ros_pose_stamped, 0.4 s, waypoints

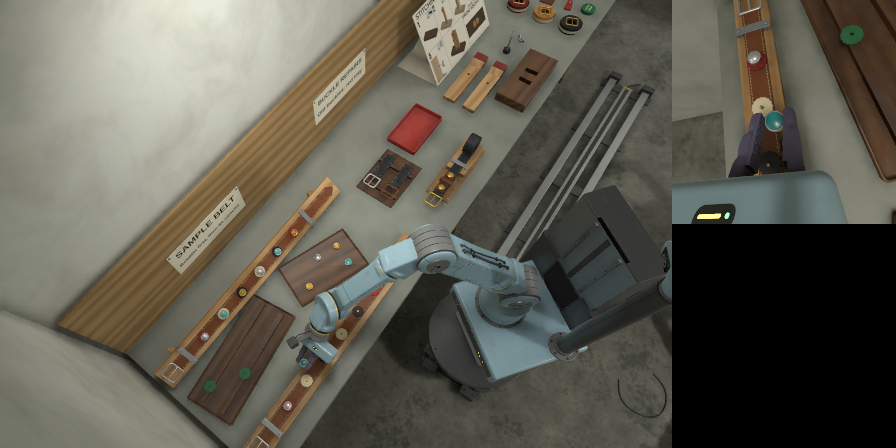R 722 9 83, 64 44 -63, 57 -82 0, 21. Base. Camera 639 283 1419, -9 -44 -89, -96 29 -5
pose: {position: {x: 0.7222, y: 0.0085, z: 0.0829}, orientation: {x: -0.861, y: -0.272, z: -0.410, w: 0.128}}
gripper: {position: 0.0213}
base: {forward: 0.0000, left: 0.0000, turn_left: 0.000}

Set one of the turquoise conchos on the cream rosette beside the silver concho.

pose: {position: {x: 0.7305, y: 0.0499, z: 0.0549}, orientation: {x: -0.854, y: -0.293, z: -0.407, w: 0.138}}
gripper: {position: 0.0000}
base: {forward: -0.0001, left: 0.0003, turn_left: -0.001}
